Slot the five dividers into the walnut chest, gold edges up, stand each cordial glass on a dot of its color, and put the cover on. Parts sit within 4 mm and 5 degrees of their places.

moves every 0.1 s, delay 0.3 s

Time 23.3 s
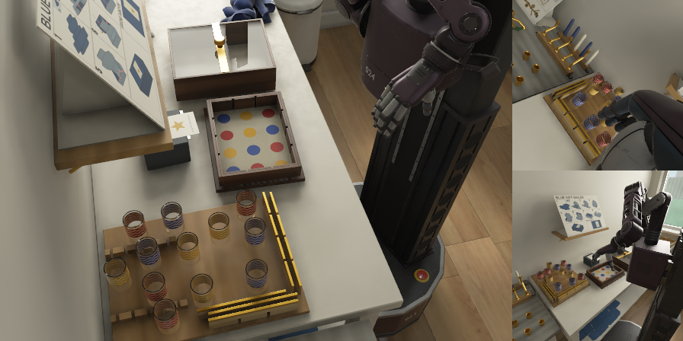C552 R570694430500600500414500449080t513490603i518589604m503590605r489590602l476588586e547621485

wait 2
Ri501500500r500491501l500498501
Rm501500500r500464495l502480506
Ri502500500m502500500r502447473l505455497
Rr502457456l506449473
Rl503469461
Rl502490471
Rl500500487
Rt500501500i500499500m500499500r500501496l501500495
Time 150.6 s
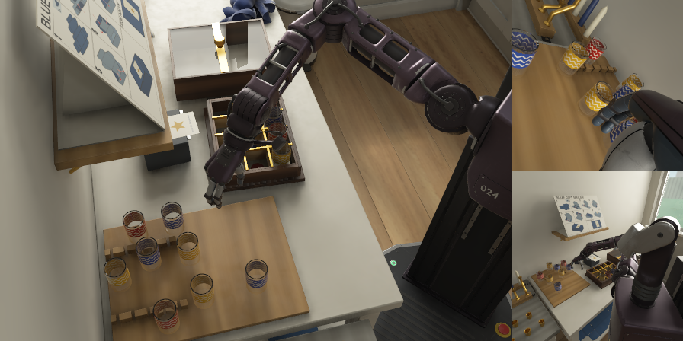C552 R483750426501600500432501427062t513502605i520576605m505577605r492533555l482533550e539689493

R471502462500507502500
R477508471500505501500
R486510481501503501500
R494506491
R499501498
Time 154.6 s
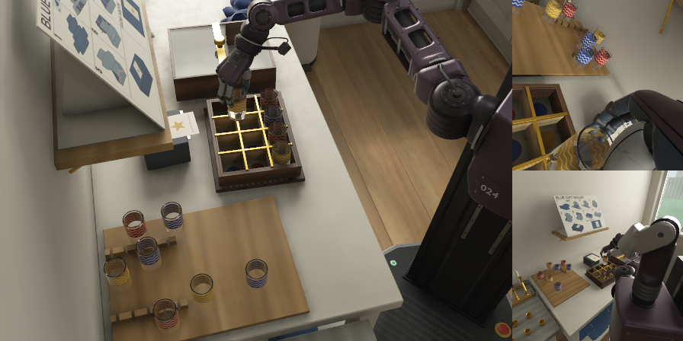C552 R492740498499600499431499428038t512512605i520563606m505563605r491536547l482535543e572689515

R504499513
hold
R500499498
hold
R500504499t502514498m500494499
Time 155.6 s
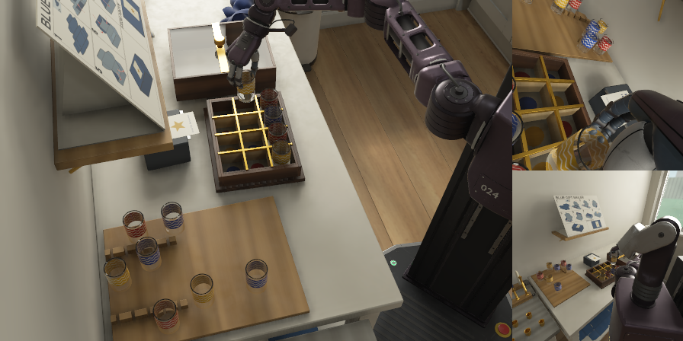C552 R495746511501600499432500427038t513512605i520563606m505563605r491536547l482535543e573695515

R500523498t501513498
R501515498m500495498
R501509499e496503499
hold
Rt501515498m500494499
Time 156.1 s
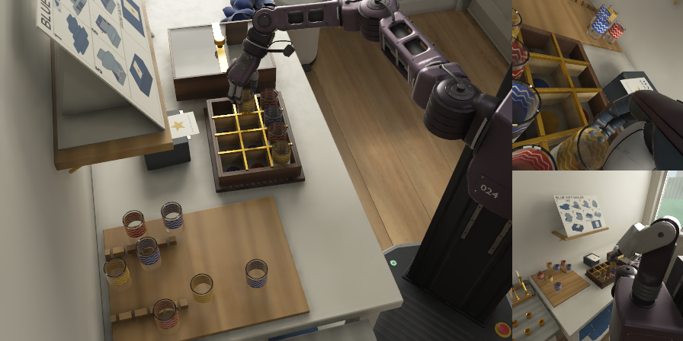C552 R495760511501600499432500427038t513512605i520563606m505563605r491536547l482535543e571702515

Ri499491498
Rt501516497
Rt501510499i499495499m500496499
Rt500502500i500499500m500499500
Rt500498500i500502500m500502500
Rt500496500i500504500m500504500
Rt500493500i500509500m500509500r500499501l500500501
Rt500490500i500512500m500512500r500498503l500499503
Rt500493500m500509500r500499505
Rt500497500l501499504
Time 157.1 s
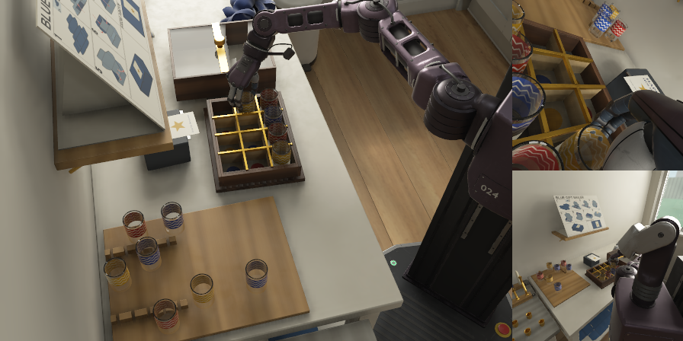C552 R495761511501600499432500427047t513508605i520568605m506568605r491535547l482535543e571701515

Ri499501500r500500502
Rr500500502l500499503
R500494497l500499502
R500481495r500500502
R499473488r500500502
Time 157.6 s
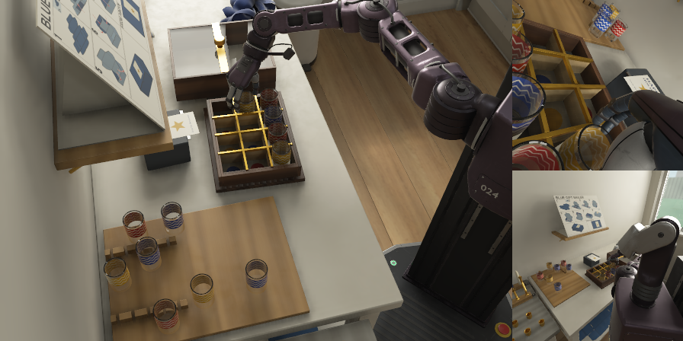C552 R495761511501600499432500427062t513502605i520577605m506577605r491534553l482533548e571701515

R497476471500499500500l500500501
R494485456
R492493447500499500500
R492498445500498500500
R492500446e483489492
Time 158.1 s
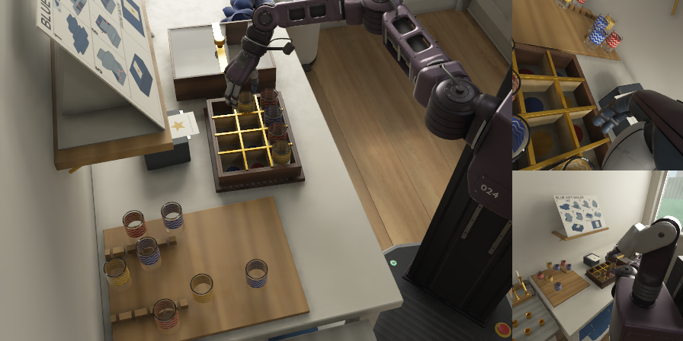C552 R493751500500600500433500426062t513502605i520577606m506577605r491534555l482532550e572695515

R492500446500498500500e480489490
R493500445e477491488
R492500445e475493486
R492500445499498501500e473496484
R492499444
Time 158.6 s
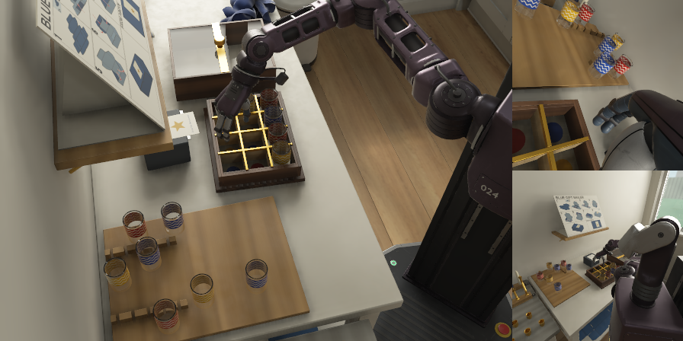C552 R489751472501600500435501424062t513502605i520577606m506577605r491534555l482532550e562688511

R493499445500498500500
R493500445
R492500446500499501500
R493500446500498501500
R493499446
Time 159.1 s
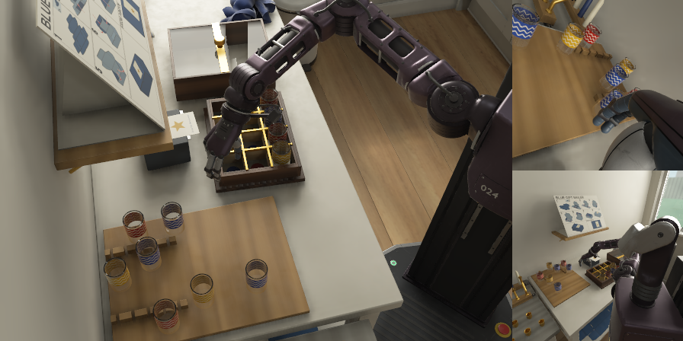C552 R484751443501600500437501422062t513502605i520577606m506577605r491534555l482532550e547688501

R492499446
R492500446500499501500
R493500446500498501500
R493499446
R493499445499498501500
